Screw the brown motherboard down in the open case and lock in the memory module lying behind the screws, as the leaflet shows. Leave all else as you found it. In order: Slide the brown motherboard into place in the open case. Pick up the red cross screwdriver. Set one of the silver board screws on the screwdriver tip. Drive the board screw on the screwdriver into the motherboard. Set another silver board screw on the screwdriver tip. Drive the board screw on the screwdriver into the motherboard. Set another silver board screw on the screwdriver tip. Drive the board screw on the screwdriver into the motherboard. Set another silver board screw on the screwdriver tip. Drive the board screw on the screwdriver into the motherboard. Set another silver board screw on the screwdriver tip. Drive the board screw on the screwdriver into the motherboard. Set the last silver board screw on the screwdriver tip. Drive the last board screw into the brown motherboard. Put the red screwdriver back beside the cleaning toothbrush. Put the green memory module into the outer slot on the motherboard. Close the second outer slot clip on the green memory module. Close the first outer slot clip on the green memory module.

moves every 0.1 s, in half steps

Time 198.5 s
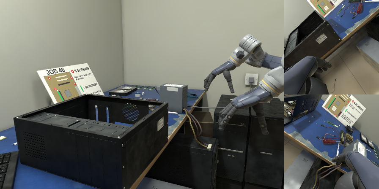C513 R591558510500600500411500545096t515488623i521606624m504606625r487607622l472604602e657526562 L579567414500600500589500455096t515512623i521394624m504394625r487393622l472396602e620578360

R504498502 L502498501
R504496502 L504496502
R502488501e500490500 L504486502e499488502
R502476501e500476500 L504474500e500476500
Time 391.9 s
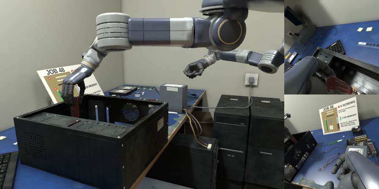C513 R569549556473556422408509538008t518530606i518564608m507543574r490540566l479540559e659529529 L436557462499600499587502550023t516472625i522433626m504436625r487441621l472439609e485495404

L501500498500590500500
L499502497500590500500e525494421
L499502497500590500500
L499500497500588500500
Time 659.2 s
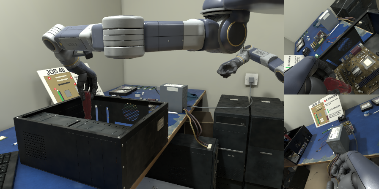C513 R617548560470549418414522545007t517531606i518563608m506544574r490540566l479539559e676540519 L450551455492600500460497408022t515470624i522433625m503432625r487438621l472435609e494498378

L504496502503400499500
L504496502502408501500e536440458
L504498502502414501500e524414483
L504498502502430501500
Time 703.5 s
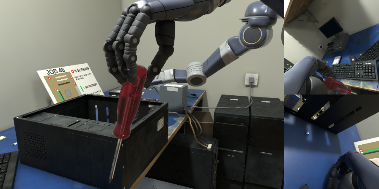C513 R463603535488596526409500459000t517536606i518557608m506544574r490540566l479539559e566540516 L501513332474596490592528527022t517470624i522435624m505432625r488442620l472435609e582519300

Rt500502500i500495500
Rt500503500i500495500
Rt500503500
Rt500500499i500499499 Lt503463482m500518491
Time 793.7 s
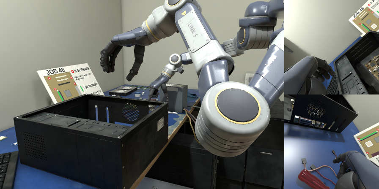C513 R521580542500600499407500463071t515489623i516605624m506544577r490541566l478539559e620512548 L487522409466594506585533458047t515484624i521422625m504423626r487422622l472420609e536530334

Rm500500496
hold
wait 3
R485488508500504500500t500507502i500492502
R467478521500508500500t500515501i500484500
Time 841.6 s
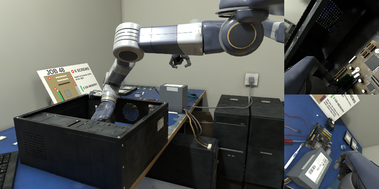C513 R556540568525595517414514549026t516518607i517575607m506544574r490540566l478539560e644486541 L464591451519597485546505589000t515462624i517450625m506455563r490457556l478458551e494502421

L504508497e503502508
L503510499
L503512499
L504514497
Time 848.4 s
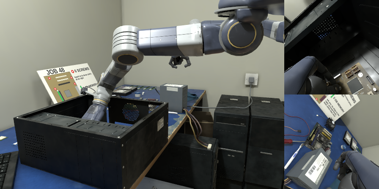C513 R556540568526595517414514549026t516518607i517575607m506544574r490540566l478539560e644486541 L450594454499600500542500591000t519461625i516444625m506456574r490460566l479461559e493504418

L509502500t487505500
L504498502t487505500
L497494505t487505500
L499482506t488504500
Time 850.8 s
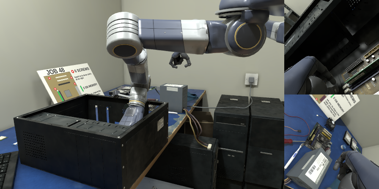C513 R556540567526595517414514549026t516518607i517575607m506544574r490540566l478539560e644486541 L490592436509599496542500591000t515463625i516444625m506456574r490460566l479461559e492497400

L499520502e498508517
L496512503e498502517
L494502503e501502507
L494498503e500504504
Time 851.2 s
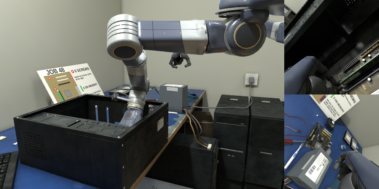C513 R556540568526595517414514549026t516518607i517575607m506544574r490540566l478539560e644486541 L489594437509599496543500590000t514463624i516444625m506456574r490460566l479461559e492498402

L491498504
L491500504
L491500504
L494498503
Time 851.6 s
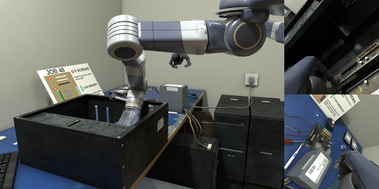C513 R556540568526595517414514549026t516518607i517575607m506544574r490540566l478539560e644486541 L487594438510599496543500590000t512462624i516444625m506456574r490460566l479461559e492499402

L494498503t503500500
L495498502
L495498502t506499500
Lt507499500
Lt508499500
Lt509499500
hold
Lt510499500
Lt511499500
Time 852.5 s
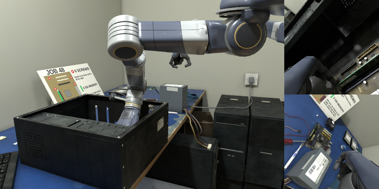C513 R556539567525595517414514549026t516518607i517575607m506544574r490540566l478539560e644486541 L486594438510599496543500590000t512462624i516444625m506456574r490460566l479461559e492499403

L497498501
L505496498t512499500
L512490495
L510474494
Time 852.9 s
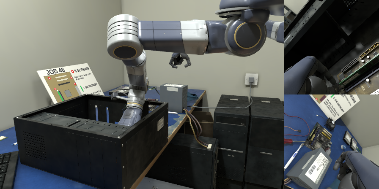C513 R556540568526595517414514549026t516518607i517575607m506544574r490540566l478539560e644486541 L488593437509599496543500590000t520462624i516444625m506456574r490460566l479461559e492498402

L506462497t506499500
L505472496t500500501
L504488497t494500500
Lt492501500
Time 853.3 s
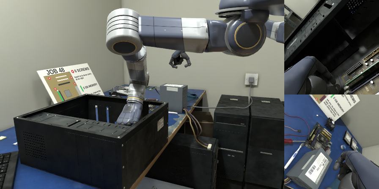C513 R556540568526595517414514549026t516518607i517575607m506544574r490540566l478539560e644486541 L488588437509600496543500590000t520462625i516444625m506456574r490460566l479461559e492495400

hold
L503496499t497505500i499495500
L497476501t499513500i499487500
L493450505500502500500t499520500i499479500e502466496
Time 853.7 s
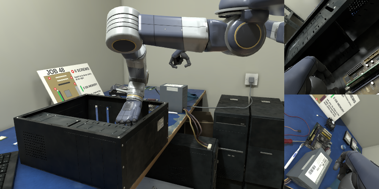C513 R556540568526595517414514549026t516518607i517575607m506544574r490540566l478539560e644486541 L488585437509599496543500590008t515470624i516437625m506456574r490460566l479461559e492494399

L486428510501510503500t499518500e505446498
L480412517503520506500t500511500e508444489
L478404525506532510500e509464471
L475404530508542511500e508486463
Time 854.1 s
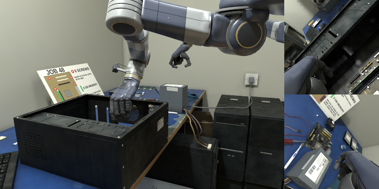C513 R556540568526595517414514549026t516518607i517575607m506544574r490540566l478539560e644486541 L483565442503600498559499581029t515484624i515423625m506456574r490460566l479461559e494483396

L481406524505548507500e507502452
L488408519504550505500e508510450
L495418513503548504500e510504455
L500430509501542503500e510500464
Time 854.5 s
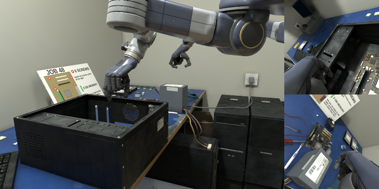C513 R556540567526595517414514549026t516518607i517575607m506544574r490540566l478539560e644486541 L480546446500600500584500554030t515484624i515423625m506456574r490460566l479461559e496483385

L502446505499532502500e508498477
L501464503500522500500e505504482
L502482501e501506494
L502494501500502500500e498504504
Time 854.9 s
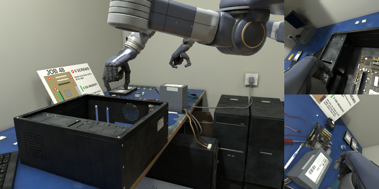C513 R556539567526595517414514549026t516518607i517575607m506544574r490540566l478539560e644486541 L480540447500600500591500542030t515484624i515423625m506456574r490460566l479461559e498483380

hold
hold
hold
hold
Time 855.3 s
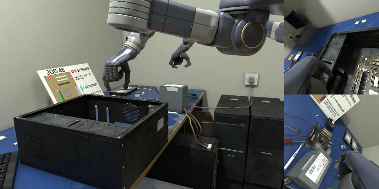C513 R556540568526595517414514549026t516518607i517575607m506544574r490540566l478539560e644486541 L479540447500600500591500542030t515484624i515423625m506456574r490460566l479461559e498484381

hold
hold
hold
hold
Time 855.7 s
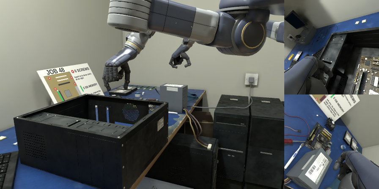C513 R556540567526595517414514549026t516518607i517575607m506544574r490540566l478539560e644486541 L479540447500600500591500542030t515484624i515423625m506456574r490460566l479461559e498484381

done
